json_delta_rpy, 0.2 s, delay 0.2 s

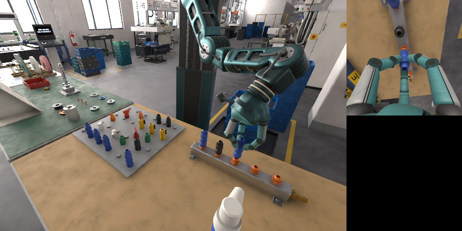R 403 329 120, -1 0 -100, -63 78 1, 16, tips 0 -15 152, 14 8 152, -15 9 152. Base. Camera 815 308 438, -76 -38 -52, -45 89 -1

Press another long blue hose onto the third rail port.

{"arm": {"position": {"x": -0.1, "y": 0.1, "z": -6.8}, "grip": 0.00}}
